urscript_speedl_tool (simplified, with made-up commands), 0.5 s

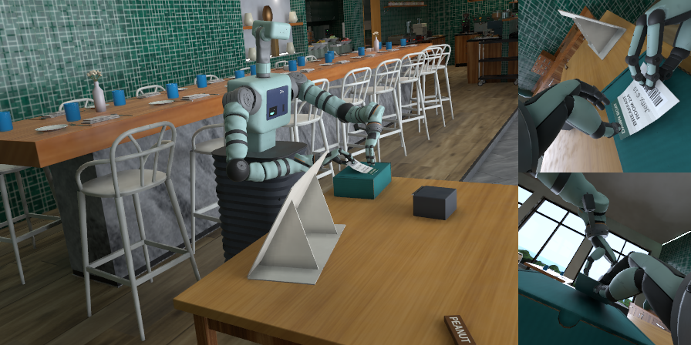R 322 524 1964, 86 49 -11, 42 -82 -38, 0, tips 13 33 104, 17 41 105, 4 43 104. L 393 520 1928, 5 100 -2, 33 0 94, 36, tips 13 -15 104, 18 -64 105, 3 -64 105. Base. Camera 642, -3 26 96, 100 10 0

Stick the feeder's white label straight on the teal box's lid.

right: speedl(in_tool([0.002, -0.002, -0.004, 0.02, 0.06, -0.03]), a=5)
right: rq_move(255)
right: set_thumb([0.000, 0.000, 0.000])
right: set_index([0.000, 0.000, 0.000])
right: set_middle([0.000, 0.002, 0.002])
left: speedl(in_tool([0.005, 0.001, 0.015, 0.00, 0.00, 0.00]), a=5)
left: rq_move(139)
left: set_thumb([0.000, 0.000, 0.000])
left: set_index([0.000, 0.000, 0.000])
left: set_middle([0.000, 0.000, 0.000])
set_base([0.000, 0.000, 0.000])
